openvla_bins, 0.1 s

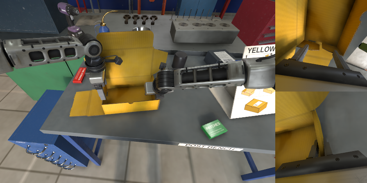R 79 4 613, -7 19 98, 99 -7 9, 17. L -151 -9 559, 1 66 75, 11 75 -65, 82. Base. Head 0 49. Camera 498, 0 -66 -75

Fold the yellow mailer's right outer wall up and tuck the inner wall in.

128 128 128 128 128 128 3 128 128 128 128 128 128 193 128 128 128 128 128
